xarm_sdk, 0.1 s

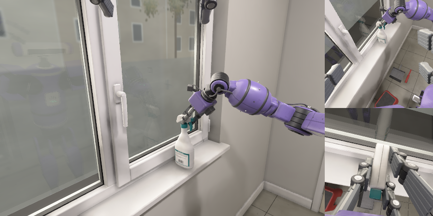R 682 -304 1202, 65 0 -76, 1 -100 0, 23. L 365 172 1584, 49 -68 -55, -80 -60 4, 128. Camera 127 396 1527, 68 -67 -29, -71 -71 -2
right.set_servo_cartesian([681.9, -303.9, 1201.7, 179.7, -40.8, 0.8])
right.set_gripper_position(154)
left.set_servo_cartesian([365.4, 172.2, 1584.0, 175.4, -56.7, -49.0])
left.set_gripper_position(850)

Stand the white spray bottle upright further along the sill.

right.set_servo_cartesian([668.8, -254.7, 1208.7, 180.2, -41.2, 0.6])
right.set_gripper_position(87)
left.set_servo_cartesian([365.6, 173.1, 1583.3, 175.3, -56.7, -48.9])
